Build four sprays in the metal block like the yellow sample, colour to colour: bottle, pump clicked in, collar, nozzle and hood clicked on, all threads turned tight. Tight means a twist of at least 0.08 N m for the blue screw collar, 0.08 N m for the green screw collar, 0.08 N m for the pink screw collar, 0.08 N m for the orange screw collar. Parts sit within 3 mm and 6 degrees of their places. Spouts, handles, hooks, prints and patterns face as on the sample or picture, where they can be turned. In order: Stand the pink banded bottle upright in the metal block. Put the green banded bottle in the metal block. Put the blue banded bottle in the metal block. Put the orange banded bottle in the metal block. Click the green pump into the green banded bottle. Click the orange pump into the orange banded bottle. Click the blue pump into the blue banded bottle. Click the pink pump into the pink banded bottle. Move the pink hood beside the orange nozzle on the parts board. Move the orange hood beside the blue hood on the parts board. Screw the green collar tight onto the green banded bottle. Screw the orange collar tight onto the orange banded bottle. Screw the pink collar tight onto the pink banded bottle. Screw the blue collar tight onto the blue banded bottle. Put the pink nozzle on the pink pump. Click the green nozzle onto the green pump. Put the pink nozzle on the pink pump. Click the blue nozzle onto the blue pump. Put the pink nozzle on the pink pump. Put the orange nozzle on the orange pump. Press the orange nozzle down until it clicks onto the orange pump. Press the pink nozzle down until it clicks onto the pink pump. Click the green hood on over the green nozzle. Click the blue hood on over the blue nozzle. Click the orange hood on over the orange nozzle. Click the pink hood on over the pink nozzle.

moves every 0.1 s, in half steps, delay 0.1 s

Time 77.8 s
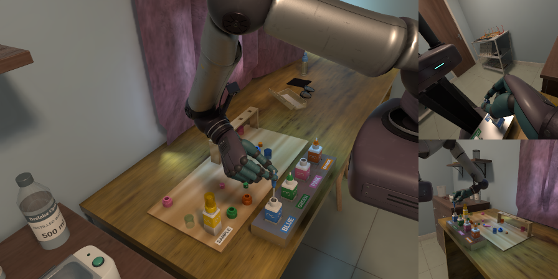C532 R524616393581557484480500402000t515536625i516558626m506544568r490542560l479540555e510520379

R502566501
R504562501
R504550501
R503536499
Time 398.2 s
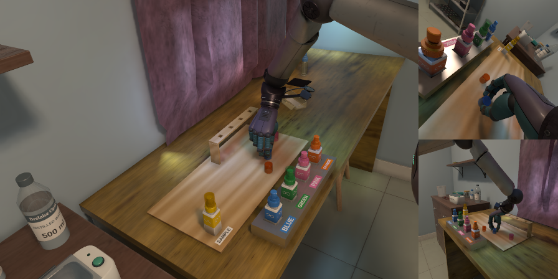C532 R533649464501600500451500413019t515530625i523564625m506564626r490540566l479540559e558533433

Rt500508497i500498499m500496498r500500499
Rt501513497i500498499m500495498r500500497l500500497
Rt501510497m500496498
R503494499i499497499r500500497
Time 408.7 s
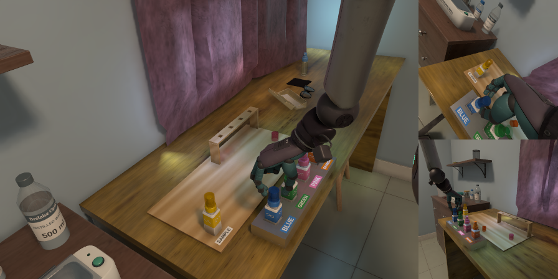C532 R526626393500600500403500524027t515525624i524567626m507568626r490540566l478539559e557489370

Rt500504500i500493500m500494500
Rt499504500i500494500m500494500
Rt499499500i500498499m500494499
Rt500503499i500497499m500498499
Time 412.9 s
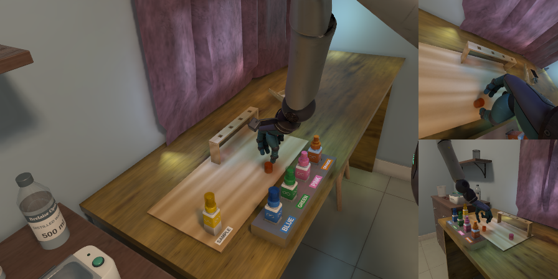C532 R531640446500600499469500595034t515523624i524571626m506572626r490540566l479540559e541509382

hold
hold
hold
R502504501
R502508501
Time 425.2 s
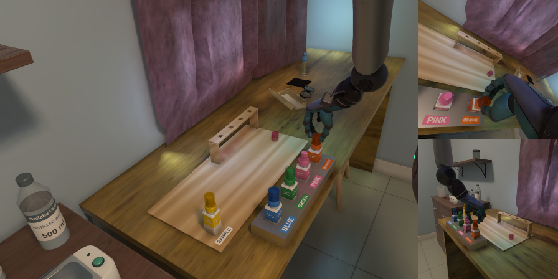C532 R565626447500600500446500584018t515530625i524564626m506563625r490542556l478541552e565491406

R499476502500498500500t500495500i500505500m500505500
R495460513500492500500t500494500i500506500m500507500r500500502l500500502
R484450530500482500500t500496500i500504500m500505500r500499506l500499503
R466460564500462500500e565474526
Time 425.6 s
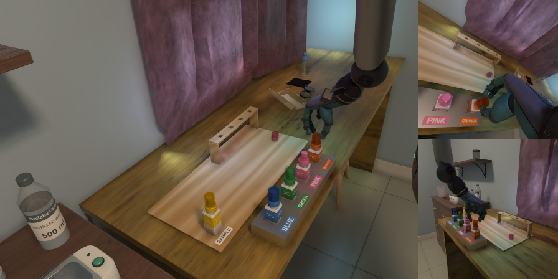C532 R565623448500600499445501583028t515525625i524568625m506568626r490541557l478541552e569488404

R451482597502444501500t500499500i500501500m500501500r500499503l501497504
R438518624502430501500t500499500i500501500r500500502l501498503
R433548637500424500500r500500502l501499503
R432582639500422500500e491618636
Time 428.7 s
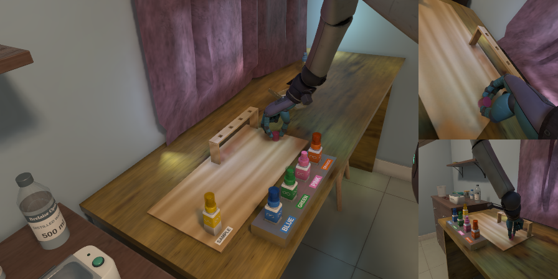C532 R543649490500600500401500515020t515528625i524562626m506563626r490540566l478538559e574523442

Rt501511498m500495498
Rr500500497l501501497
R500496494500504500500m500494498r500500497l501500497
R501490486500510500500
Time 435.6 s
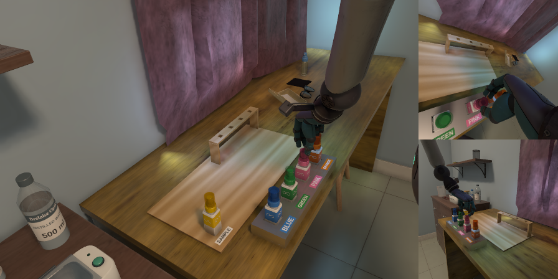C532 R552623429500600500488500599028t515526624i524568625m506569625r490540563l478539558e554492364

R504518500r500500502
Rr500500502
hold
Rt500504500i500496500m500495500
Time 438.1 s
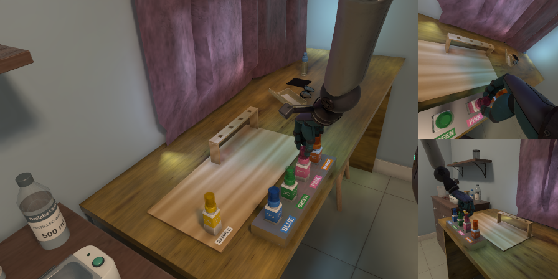C532 R552624429500600500488500599018t515529624i524562625m507561625r490541557l479540552e552493365

R504504500r500502499l500501499
R504508500
R504512501
R502512501
R502510501
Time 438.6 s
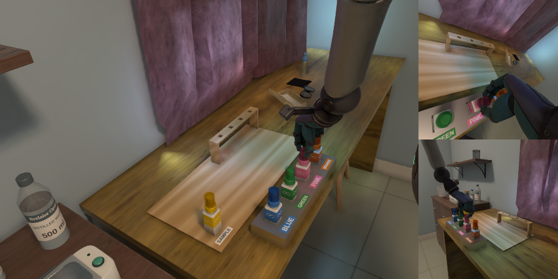C532 R552625429500600500488500599018t515529624i524562625m507561625r490542556l478541551e552494366

Rt501508498i499496499m499496499
Rt500503500i500499500m500499500
R503498499t500499500i500501500m500501500
R503488499t500497500i500503500m501503500
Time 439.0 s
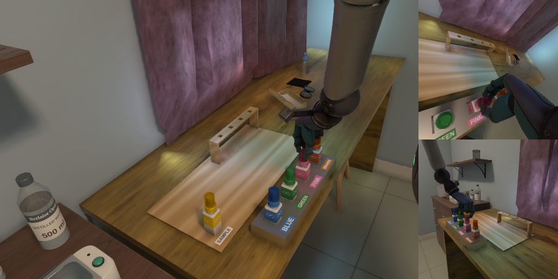C532 R552626429500600500488500599019t515529624i524562626m506562626r490543556l478541551e551495367

R503470499t500495500i500505500m500505500
R504432501t500493500i500508500m500509500r500499502l500500503
R504402501500498500500t500497500i500506500m500507500r500498506l500499503
R504400501500486500500i499503500m500504500r500499505l501498506
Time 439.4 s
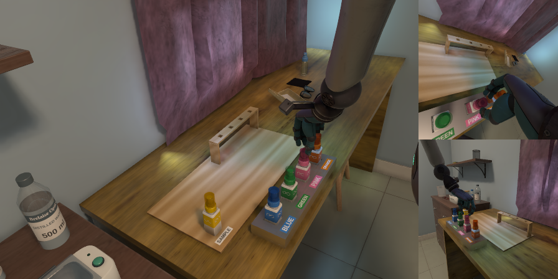C532 R552620429500600500488500599031t515523624i524569626m507569626r490542557l478541552e554491363

R506422502500470500500r500499503l500499504
R507454505500452500500r500500502l500500503e592432573
R507478509500438500500r500500502l500500502e583442610
R505492509500428500500r500500502l501499502e572460617
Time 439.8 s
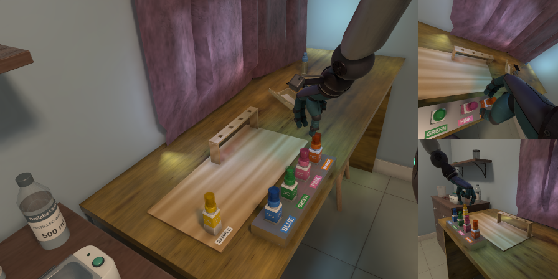C532 R553607429500600500469500595033t515523624i524570626m507571626r490541562l478540557e571479362

R503496508499424502500r500500502l501499502e566474610
R505498504499424502500r500500502
R505498504499424502500r500500502
R507498505499422502500
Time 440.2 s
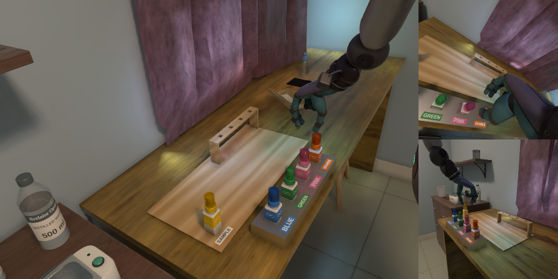C532 R553607431500600500432500573033t515523624i523570626m507571626r490541565l479539559e582474380

R506500507500418500500
R509500506500424500500
R507500505498436499500
R506500500498456499500
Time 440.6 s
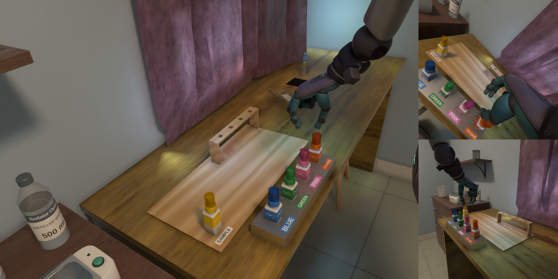C532 R554606432500600501406500535033t515523624i523570626m507571626r490541566l479539559e590473393

R504500500498476499500
hold
R503500499500496500500
hold
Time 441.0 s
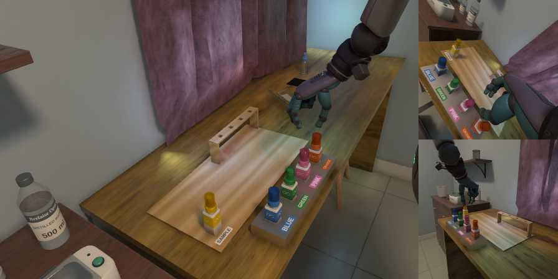C532 R554607432500600500402500521033t515523624i523570626m507571626r490541566l479539559e590474397

hold
hold
hold
hold
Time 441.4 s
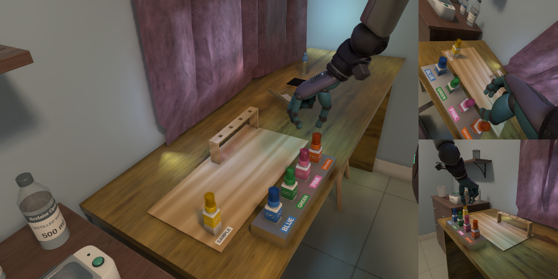C532 R554607432500600500402500520033t515523624i523570626m507571626r490541566l479539559e590474397

hold
hold
hold
hold
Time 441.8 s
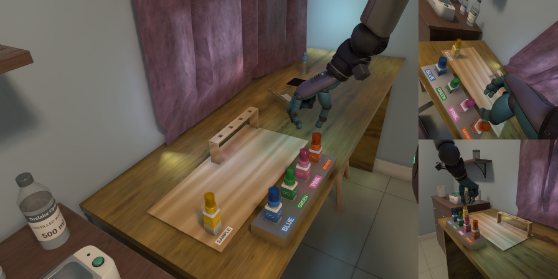C532 R554607432500600500402500520033t515523624i523570626m507571626r490541566l479539559e590474397

done
